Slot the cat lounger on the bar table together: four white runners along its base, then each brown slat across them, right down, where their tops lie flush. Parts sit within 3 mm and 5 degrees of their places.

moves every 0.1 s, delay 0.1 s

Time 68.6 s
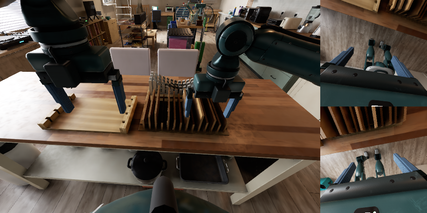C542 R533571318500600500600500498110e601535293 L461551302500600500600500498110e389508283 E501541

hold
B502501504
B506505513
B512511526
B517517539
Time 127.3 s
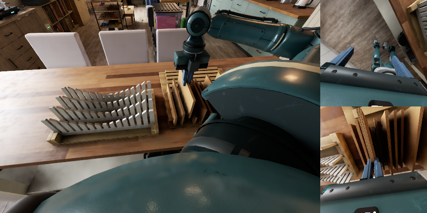C549 R523580351499600500599501511007e593537323 L402548238500600500570500572110e382516168 E454549

R471460496
R458472494
R449481492
R447487491e449497532
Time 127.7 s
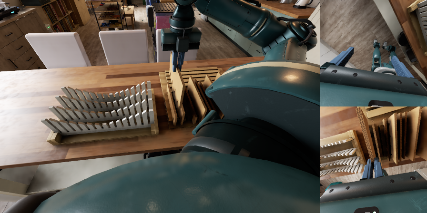C549 R509565349500600500599500511007e580537335 L402548238500600500570500572110e382516168 E454549

R446490491e448494527
R446493492e446493522
R445495491e450487516
R445497491e451482511
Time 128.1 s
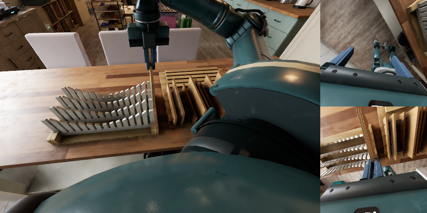C549 R486561345500600500599500511007e558535347 L402548238500600500570500572110e382516168 E454549

R445498491e452480507
R446500492e454481503
R445501492e450485499
R445501492
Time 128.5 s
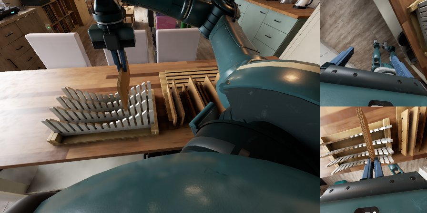C549 R462560341500600500599500511007e536528351 L402548238500600500570500572110e382516168 E454549

R445501492
R445501492
R445501492
R445501492
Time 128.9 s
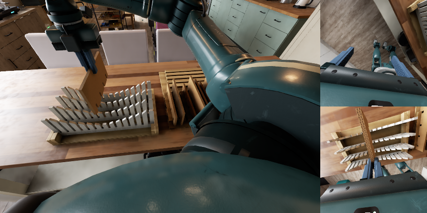C549 R436560337501600500599499511007e508524346 L402548238500600500570500572110e382516168 E454549

R445501492
R445501492500499501500
R447501493e451495466
R451501494
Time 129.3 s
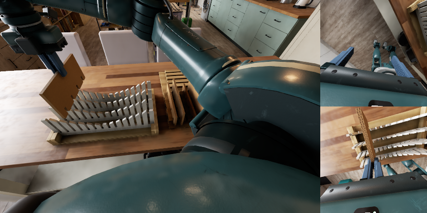C549 R416560334501600499599499512007e491523337 L402548238500600500570500572110e382516168 E454549

R460502496501500501500
R470505497
R483507499
R493508500
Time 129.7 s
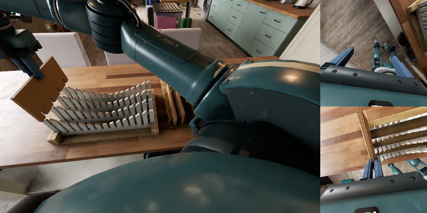C549 R400561332500600500599500512007e473523321 L402548238500600500570500572110e382516168 E454549

R498506501
hold
hold
hold
hold
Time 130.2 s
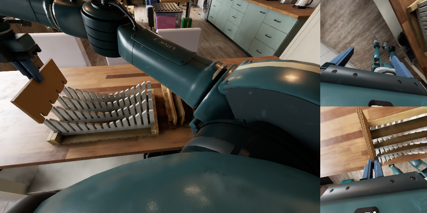C549 R399563332500600500599500512007e471524319 L402548238500600500570500572110e382516168 E454549

R502505500
R502510500
R501512500
R501513500
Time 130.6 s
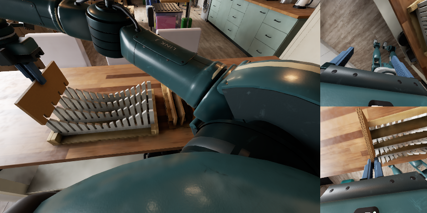C549 R399566332500600500599500512007e472525321 L402548238500600500570500572110e382516168 E454549

R500513500
R500513500
R500513500
R500513500
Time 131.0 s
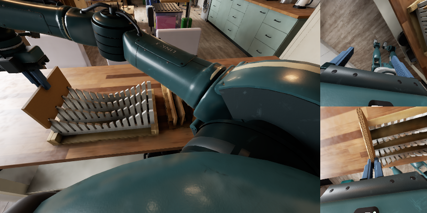C549 R400572332500600500599500512007e473528323 L402548238500600500570500572110e382516168 E454549

R500514500
R501514500500500499500
R501513500
R501513500
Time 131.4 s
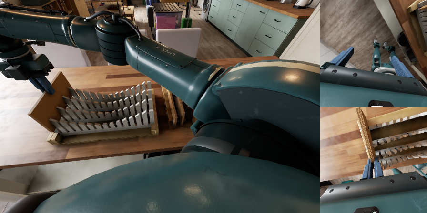C549 R399577332500600500599500511007e474531324 L402548238500600500570500572110e382516168 E454549

R501513500
R501513500
R501514500e501504501
R501514500e501504501
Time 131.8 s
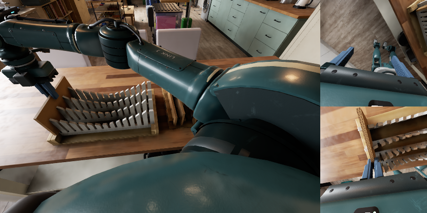C549 R399584332500600500599500511007e474535325 L402548238500600500570500572110e382516168 E454549

R501513500e499505500
R501514500e500506500
R501514500
R501513500
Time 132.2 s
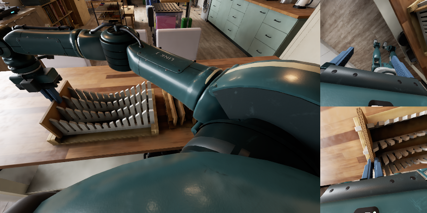C549 R399589332500600500599500511007e474536325 L402548238500600500570500572110e382516168 E454549

R501512500
R501509500
R501505500
hold
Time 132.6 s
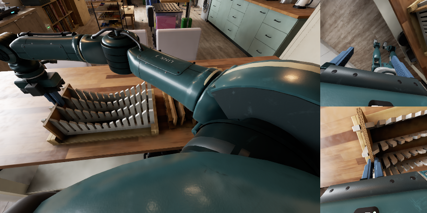C549 R399592332500600500599500511007e474538325 L402548238500600500570500572110e382516168 E454549

hold
R500500501500500500500
hold
hold
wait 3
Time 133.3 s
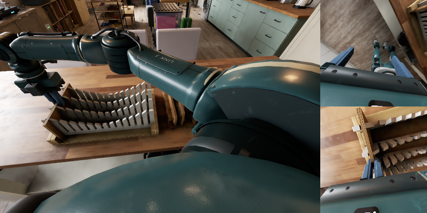C549 R399592332500600500599500511007e474538325 L402548238500600500570500572110e382516168 E454549

hold
hold
hold
R500500500500500500510
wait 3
R500498500
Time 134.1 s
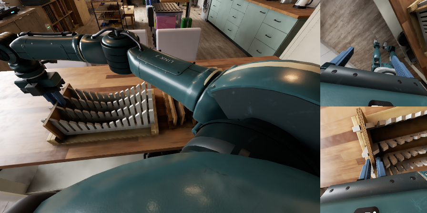C549 R399592332500600500599500511017e474538325 L402548238500600500570500572110e382516168 E454549

R501494499
R501483499
R501468500
R511465501
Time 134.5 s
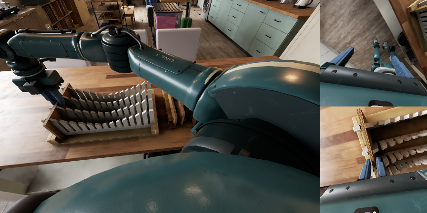C549 R400589332500600500599500511017e474537325 L402548238500600500570500572110e382516168 E454549

R527474502
R543487504
R552496505e550497538
R556500505e554498534
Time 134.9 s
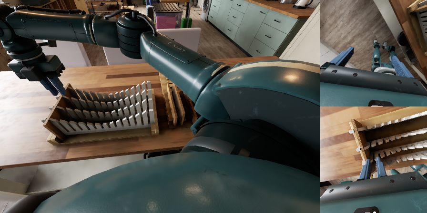C549 R410578333500600500599500511017e485532335 L402548238500600500570500572110e382516168 E454549

R557502504e553501528
R557502504e554503523
R558502505e553502518
R558502505
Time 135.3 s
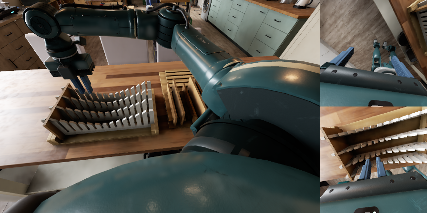C549 R434578335499600501599501511017e508532347 L402548238500600500570500572110e382516168 E454549

R558503505
R557502505
R557502505
R557502504
